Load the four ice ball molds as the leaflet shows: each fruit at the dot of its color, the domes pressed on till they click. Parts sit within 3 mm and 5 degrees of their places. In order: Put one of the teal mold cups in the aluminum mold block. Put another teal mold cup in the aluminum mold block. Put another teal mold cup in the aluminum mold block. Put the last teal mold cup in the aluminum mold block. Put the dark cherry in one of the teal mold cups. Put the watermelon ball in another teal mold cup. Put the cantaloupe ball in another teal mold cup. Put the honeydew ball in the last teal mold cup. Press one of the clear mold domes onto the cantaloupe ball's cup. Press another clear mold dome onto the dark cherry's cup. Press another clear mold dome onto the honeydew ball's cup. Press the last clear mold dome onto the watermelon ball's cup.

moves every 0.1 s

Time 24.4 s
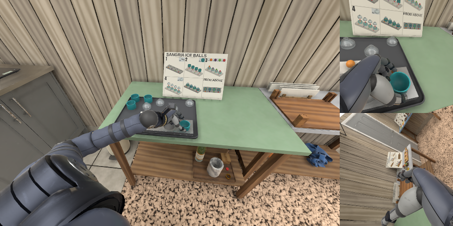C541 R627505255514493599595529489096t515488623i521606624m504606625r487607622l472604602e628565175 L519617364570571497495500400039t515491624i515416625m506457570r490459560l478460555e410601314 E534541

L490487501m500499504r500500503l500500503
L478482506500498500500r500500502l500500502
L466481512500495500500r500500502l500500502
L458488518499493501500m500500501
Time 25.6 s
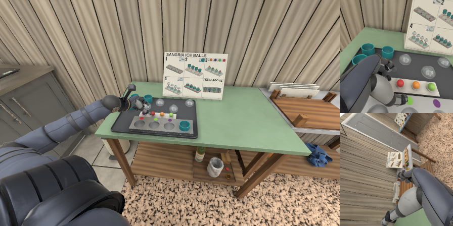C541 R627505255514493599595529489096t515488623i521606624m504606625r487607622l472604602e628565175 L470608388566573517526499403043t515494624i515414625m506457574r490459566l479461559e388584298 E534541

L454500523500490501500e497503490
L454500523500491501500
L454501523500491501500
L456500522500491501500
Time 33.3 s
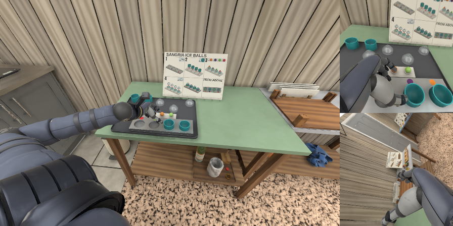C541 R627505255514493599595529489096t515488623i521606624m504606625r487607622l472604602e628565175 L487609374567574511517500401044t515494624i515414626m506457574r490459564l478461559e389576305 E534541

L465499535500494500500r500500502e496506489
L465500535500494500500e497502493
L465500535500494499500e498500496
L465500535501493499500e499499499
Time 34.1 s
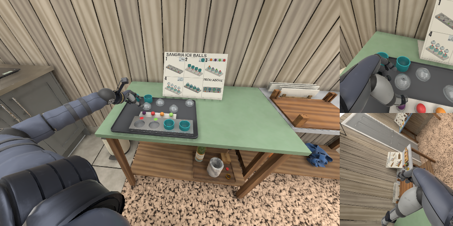C541 R627505255514493599595529489096t515488623i521606624m504606625r487607622l472604602e628565175 L457609405565572523534500406044t515494624i515414626m506457574r490459566l479461560e387575304 E534541

L465500535501493500500e503485512
L466500534500494500500e503479513
L468500532500494499500e505476516
L470500530500494499500
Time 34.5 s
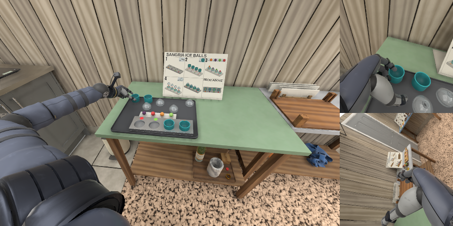C541 R627505255514493599595529489096t515488623i521606624m504606625r487607622l472604602e628565175 L442609420564571529543499410044t515494624i515414626m506457574r490459566l479461560e389566309 E534541

L477500523500496500500
L484499516501497500500
L492500508
L497500502
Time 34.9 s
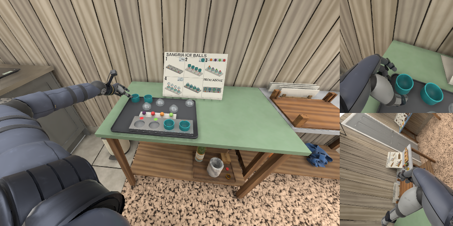C541 R627505255514493599595529489096t515488623i521606624m504606625r487607622l472604602e628565174 L437609426563571532546500411044t515494624i515413626m506457574r490459566l479461560e391558315 E534541

hold
hold
L503506505
L506513510500499501500
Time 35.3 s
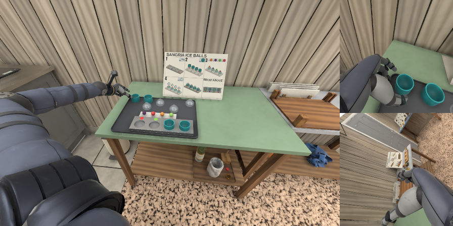C541 R627505255514493599595529489096t515488623i521606624m504606625r487607622l472604602e628565175 L437611427562571532546500411044t515494624i515413626m506457574r490459566l479461560e393554317 E534541

L509515511
L510517509t500497500i500504500
L509515507t500496500
L507513504t500496500i500504500
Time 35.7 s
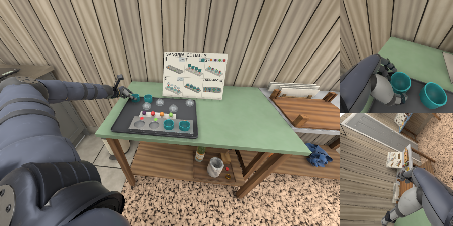C541 R627505255514493599595529489096t515488623i521606624m504606625r487607622l472604602e628565174 L441618431562572532546500411039t515491624i515417626m506457574r490459566l479461560e402547325 E534541

L503507502t500496500i500505500
L501501501t500496500i500505500
Lt500496500i500505500
L500499500t501501500i500501500
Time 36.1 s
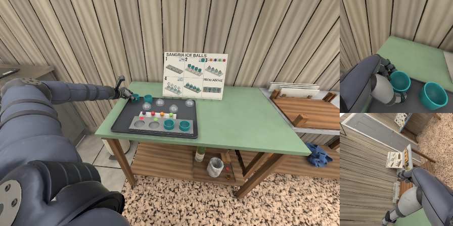C541 R627505255514493599595529489096t515488623i521606624m504606625r487607622l472604602e628565175 L442619431562572532547500411034t514488624i515421626m506457574r490459566l479461560e402549326 E534541

Lt501496500i500505500m500500499
Lt501490499i501510499m500500497r500500497l500500497
Lt500485499i501514498
Lm500500497r500500497
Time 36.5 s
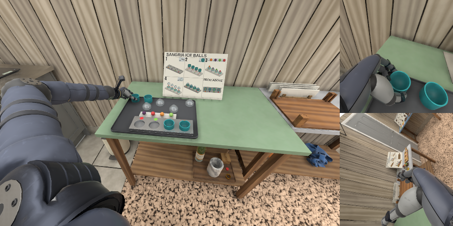C541 R627505255514493599595529489096t515488623i521606624m504606625r487607622l472604602e628565174 L442619431562572533547500411032t515487624i515423626m506457572r490459563l479461557e402549326 E534541

L500498500t501484498i502516497m500500497r500500497l501500498
L500491500m500500497l501499498
L501483498m500500497r500500497l501499498
L506473491500501500500m500500497r500500497l500500498
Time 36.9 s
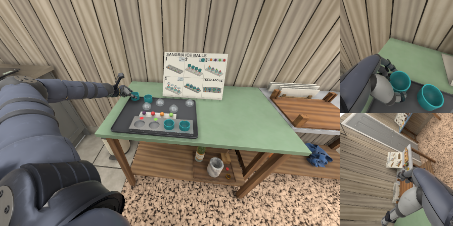C541 R627505255514493599595529489096t515488623i521606624m504606625r487607622l472604602e628565174 L442614431562572533547500411032t514487624i516423625m506457568r490459560l479460555e402547325 E534541

L511469481500502501500
L520479468499503502500i501515497m500500497r500499497l500500498
L527493459499504502500
L529498457499504502500
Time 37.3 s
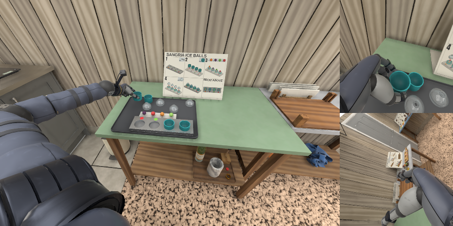C541 R627505255514493599595529489096t515488623i521606624m504606625r487607622l472604602e628565175 L452606416561574529543500410032t514487624i516423625m506457565r490459557l479460552e391561313 E534541

L529499456499504502500m500499498r499499499l500499499e491541476
L528499455499504502500e494525481
L528499454499504502500
L528500455499504502500
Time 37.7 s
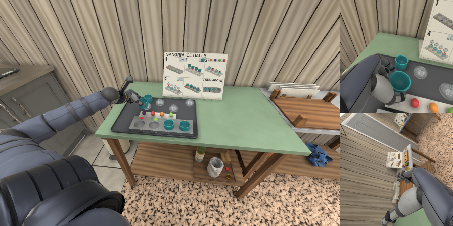C541 R627505255514493599595529489096t515488623i521606624m504606625r487607622l472604602e628565175 L464606396560576525538501407032t514487624i516423625m506456563r490458556l478459552e388576304 E534541

L528501456498504502500
L528501455498504502500e498505493
L528501455499504502500e498502495
L526502459499504502500e500500499
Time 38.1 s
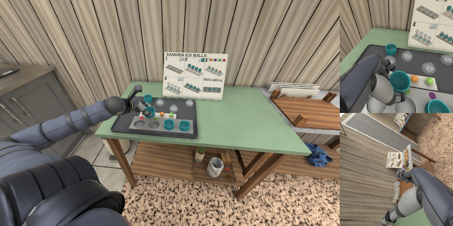C541 R627505255514493599595529489096t515488623i521606624m504606625r487607622l472604602e628565174 L476606376559578521533501405032t514487624i516423625m506456563r490458556l478459552e387579300 E534541

L522504465498504502500e500498502
L514509478e500498502
L506514490
L502510497
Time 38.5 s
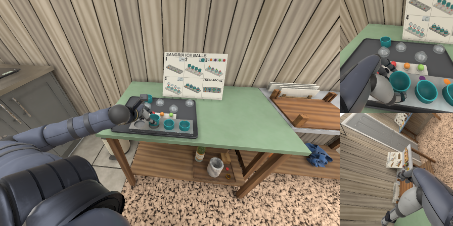C541 R627505255514493599595529489096t515488623i521606624m504606625r487607622l472604602e628565174 L481611368558579518530500405032t514487624i516423625m506456563r490458556l478459552e387579301 E534541

hold
L500500500
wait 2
L499502499
L498505499
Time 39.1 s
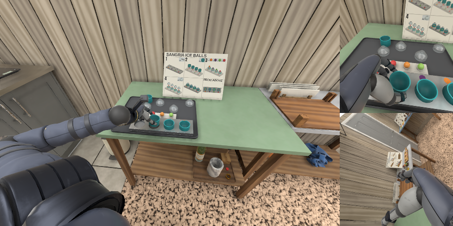C541 R627505255514493599595529489096t515488623i521606624m504606625r487607622l472604602e628565174 L481611368558579518530500405032t514487624i516423625m506456563r490458556l478459552e387580300 E534541

L498506499
L499505500
L501504501
L502503501
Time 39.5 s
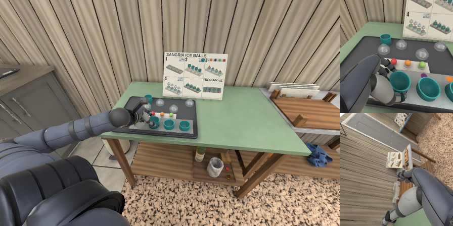C541 R627505255514493599595529489096t515488623i521606624m504606625r487607622l472604602e628565174 L480614368558579518530500405032t514487624i516423625m506456563r490458556l478459552e387581300 E534541

L501504500501500497500
L498506499502500494500
L496508498503500493500t503484498i501515498m500499500r500499499l500499499
L496507499503500493500t502488499i500511499
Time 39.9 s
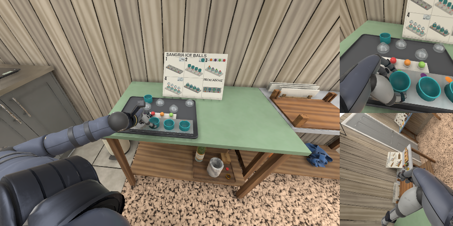C541 R627505255514493599595529489096t515488623i521606624m504606625r487607622l472604602e628565175 L480616368563575520530500405033t515487624i516423625m506455563r490458556l478459551e387586294 E534541

L498505499502500495500t500496500i500504500m501500500r500499500l501500500
L500504500500500498500t499501500i500499500m500501500r500501501l500501501
Lt499502500i501498500
Lt500503500i501497500
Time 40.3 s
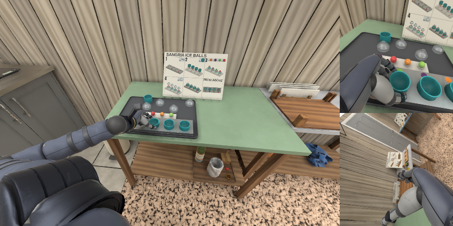C541 R627505255514493599595529489096t515488623i521606624m504606625r487607622l472604602e628565174 L480617367567572521530500405035t515489625i515421626m506456563r490458557l478459552e387589290 E534541

Lt500503500i501497500
Li500497500m500500501
Lt500501500i499497500m500501505r500500503l501501503
Lt500499500m500500506r500501504
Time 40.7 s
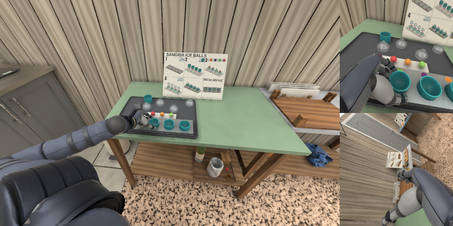C541 R627505255514493599595529489096t515488623i521606624m504606625r487607622l472604602e628565174 L480617368567572521530500405040t515491625i515417626m506456566r490459558l478460553e387589290 E534541

L499498500t500502500i499496500m500500506r500501507
L496492499m500500506l501502503
L491486501m500500505r500500504l501502503
L485481514r500500502e494486502
